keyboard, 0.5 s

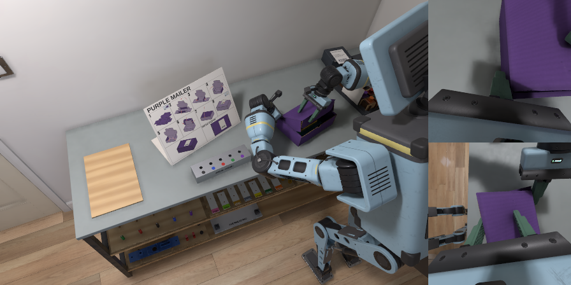R 383 1049 917, -35 91 -21, -57 -3 82, 59. L 294 1138 990, 61 74 27, 40 1 -92, 0. Base. Camera 1184, -3 81 59, 100 4 0

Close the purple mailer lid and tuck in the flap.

R> d3 f11 s5 i5 j3 x1
